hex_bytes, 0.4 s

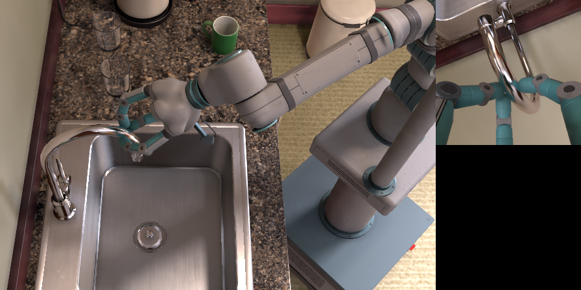R -114 1043 635, -77 64 -5, -47 -61 -64, 15, tips 0 -16 172, 23 14 177, -9 -3 168. Camera 2274, 6 86 50, 100 -7 0

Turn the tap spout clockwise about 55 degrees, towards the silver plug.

9518D97CB91F691992FF78007F281381D8078277CD7F181D
